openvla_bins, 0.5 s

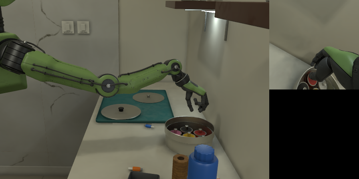R 271 85 1209, 5 95 31, 99 -2 -10, 20, tips 15 29 125, 24 64 126, 6 64 125, -10 40 66. Base. Camera 585, 1 -95 -31

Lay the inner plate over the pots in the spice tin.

127 128 130 129 126 128 54 128 128 128 128 128 128 128 128 128 128 128 128 128 128 181
